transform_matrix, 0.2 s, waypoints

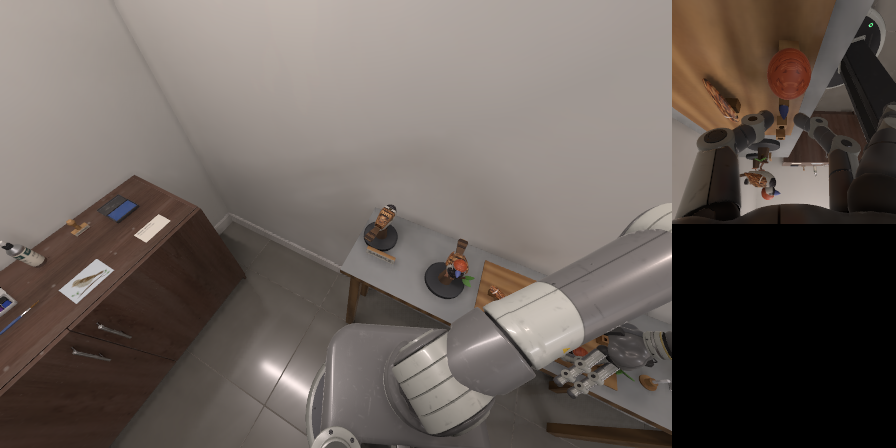R 210 -472 915, 18 50 -85, -92 39 4, 26, tips 0 -26 176, 30 125 157, 0 23 178, -30 125 157. Base. Camera 12 161 1720, 57 4 -82, 7 -100 0
matrix: -0.353 -0.918 0.180 0.210 -0.772 0.395 0.497 -0.472 -0.528 0.037 -0.849 0.915; gripper: 0.026; thumb: 0.000 -0.026 0.176; index: 0.030 0.125 0.157; middle: 0.000 0.023 0.178; ring: -0.030 0.125 0.157
base: 0.000 0.000 0.000

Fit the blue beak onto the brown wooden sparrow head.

matrix: -0.353 -0.918 0.180 0.213 -0.773 0.394 0.497 -0.465 -0.527 0.037 -0.849 0.901; thumb: 0.000 -0.027 0.176; middle: 0.000 0.024 0.179; ring: -0.030 0.125 0.156
